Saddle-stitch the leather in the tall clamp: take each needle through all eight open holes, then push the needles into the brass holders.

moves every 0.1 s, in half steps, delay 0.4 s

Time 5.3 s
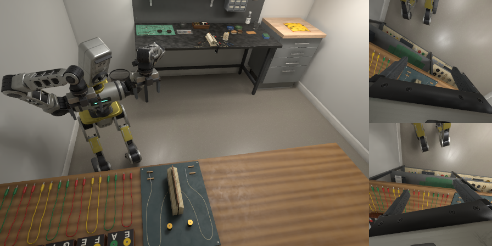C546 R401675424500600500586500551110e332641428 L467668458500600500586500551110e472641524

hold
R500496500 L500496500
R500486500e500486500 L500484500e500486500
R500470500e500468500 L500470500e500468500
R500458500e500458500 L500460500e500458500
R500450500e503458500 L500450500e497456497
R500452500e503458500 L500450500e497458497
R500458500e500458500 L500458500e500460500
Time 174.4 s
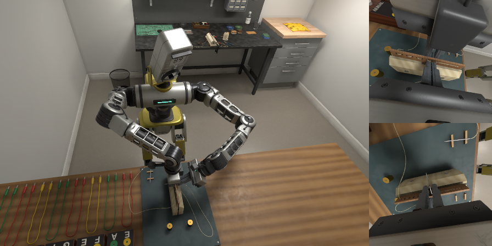C546 R503716360500600500482500598008e441641390 L510716361425564486482500598001e593683428

hold
L500500500500500500513
hold
hold
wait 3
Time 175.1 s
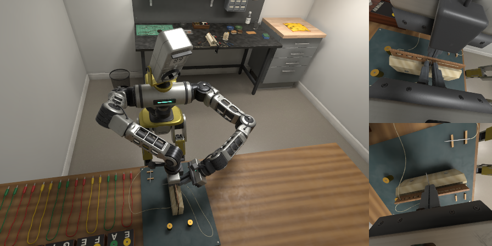C546 R503716360500600500482500598001e441641390 L510716361425564486482500598014e593683428

R494500500
R483500497
R466500493
R449500490 L503496500
R431500488501498499500 L507492502
R414500490501494499500e428488508 L511488503
R400500493500492500500 L514486503501498501500
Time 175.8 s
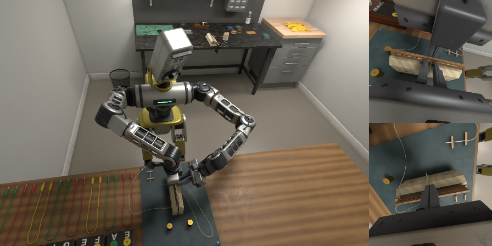C546 R501716360500600500482500598001e439641390 L510716361425564486482500598014e593683428

R387500496500488500500 L514484503506494500500
R377500498500486500500e385518520 L513484502513490502500
R373500499500486500500e378540524 L506488500520484503500
R373500499501486501500e387540535 L504492499527478505500
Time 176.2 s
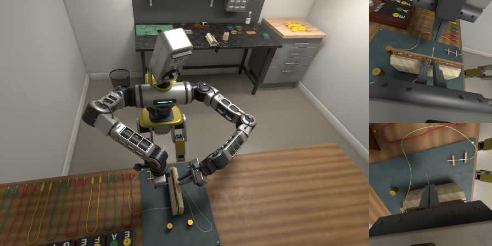C546 R487716357500600500480500598001e426639391 L511714362425564486482500598014e594683428

R374500498500486503500e401536544 L506490500530476505500
R376500499499486501500e406544549 L506490500530474505500
R376500499500486500500 L504490499531474507500
R374500498501484501500 L504490499531474507500
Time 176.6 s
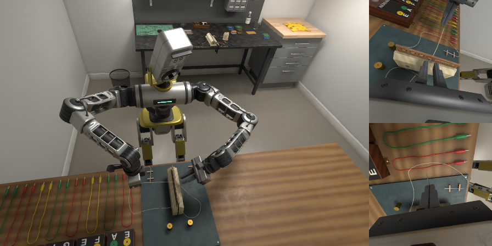C546 R460716357501600500470501595001e402642396 L514711362425564486474491596014e596680429

R374500498501484501500 L506490500531474507500
R374500498501486501500e446544554 L506490500531472507500e504480502
R374500498499486501500 L504490499530474505500
R374500498499486501500 L504490499530474505500
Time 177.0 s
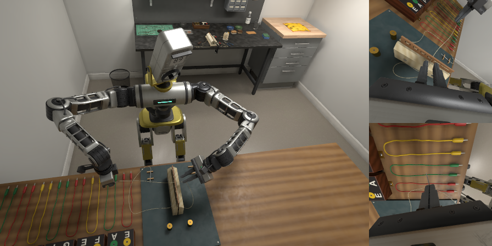C546 R432716357501600499460501592001e381652407 L515709362425564486457468584014e596678430

R374500498501486501500 L504490499532474505500
R374500498501484501500 L506490500532474505500
R374500498499484501500 L504490499531474507500
R374500498499486501500 L506490500530474505500
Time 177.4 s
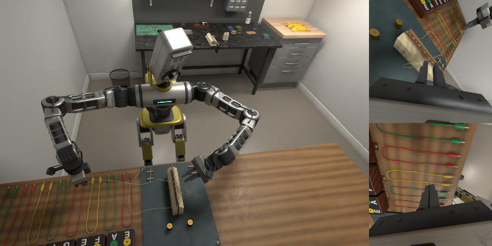C546 R404716357501600500450501586001e368661419 L516707362425564486444448564014e597674430

R377500498501486501500 L506490500530474505500
R378500496501484501500 L503490500531474507500
R380500495499484501500e509488483 L503490500531474507500
R391500495499488501500e515484475 L504490499527478505500
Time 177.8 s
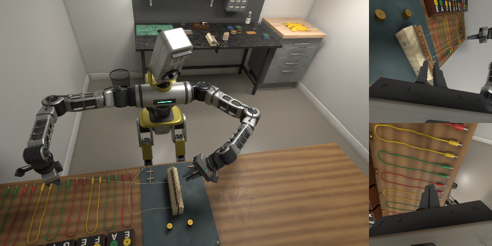C546 R376716356501600500440501580001e363666427 L517704362424564486436433537014e597672430

R412496497499492501500 L504492499523482504500
R436498497500494503500 L503496500517486503500
R456498494 L500496500510490502500
R475500496 L500498500506494500500
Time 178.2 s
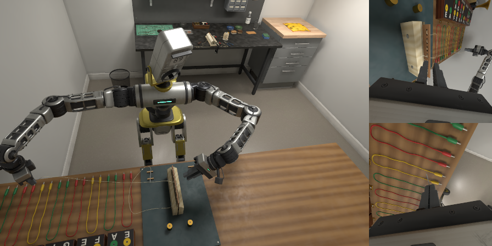C546 R349716356501600501432500573001e364666426 L518702362424564486435425507014e597669431

R489500497
L500500500
hold
hold
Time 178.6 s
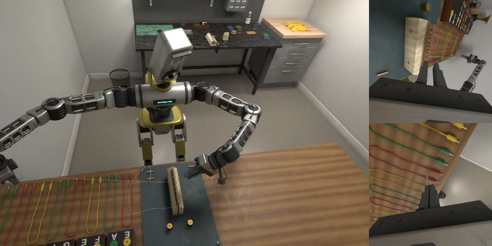C546 R334716356500600500429500570001e368664420 L519701362425564486437423490014e597668431

R510500499500494500500 L500502500504498502500
R527500499500486500500 L499504501508494503500
R551500499499474501500 L497506500515486505500
R576498500499464501500 L497508497522480506500
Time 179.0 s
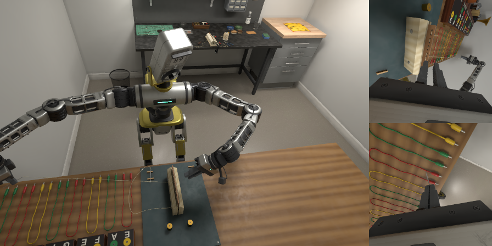C546 R333716356500600500429500570001e368664418 L519701361425564486437423488014e597668431

R602498498500452500500 L497510497529474508500
R620498497501442499500 L497514497535470508500
R627500498501438499500 L497514497536470510500
R632500500500438497500e501492501 L497514497536470510500
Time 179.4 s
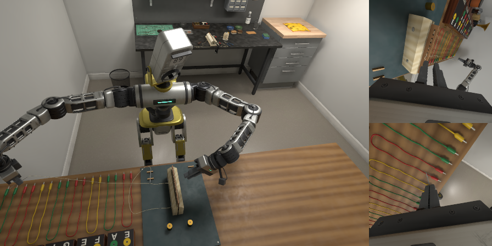C546 R341716356500600500419500559001e366665423 L518702361424563486440423477014e597668431

R633500498500438497500 L496512498536470510500
R632498497501436499500 L496512498536470510500
R630500498501436499500 L497514497538470511500e496492496
R630500498499438499500 L497514497539470510500
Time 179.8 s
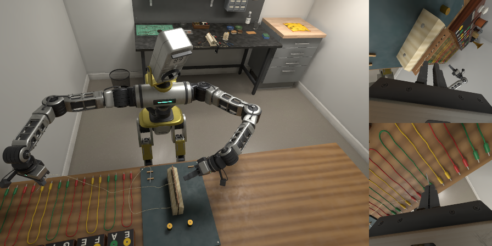C546 R367716355499600500402500519001e364666427 L518705361423562486454430445014e597668431

R632500500499438499500 L497512497538470508500
R633500498501438499500e544468445 L497514497536470510500
R632500497501438499500e554464441 L497514497538472511500
R629498497501438499500 L496514498539472510500
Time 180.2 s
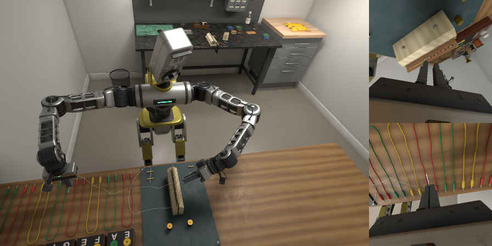C546 R395715355500600500404500471001e366663422 L517708360422560486475448419014e597667430

R629500500501436499500 L496512498536472510500
R629500497499438499500 L496512498534474510500
R629498497499438499500 L493512498528480507500
R629498497499438499500e591486448 L486512497520486503500
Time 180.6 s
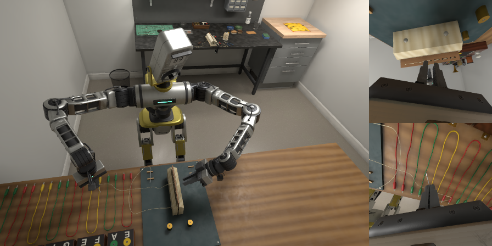C546 R425715354500600500428500430001e376656410 L516711360420559485498473404014e596666430

R627500498501438499500e598490452 L482512495510492502500
R626500500501440499500e600498458 L483510497
R619500501499448499500 L484508498
R607500503499460499500 L487506498
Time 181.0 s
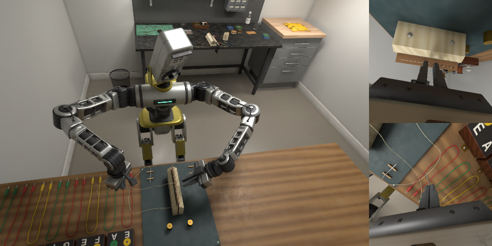C546 R453715354500600500469500405001e392653397 L515713359420558485516497401014e595666429

R586502507499476499500
R566504509
R548502507 L500500500
R532500505500500500500
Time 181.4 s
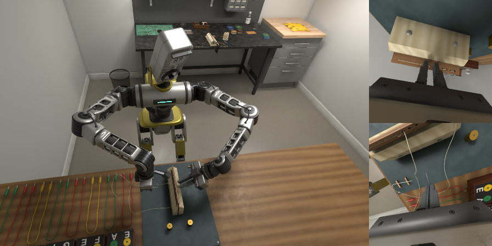C546 R480715354500600500511500401001e414652388 L511715359420558485519500402014e593666426

R516500502
hold
R500500500
hold
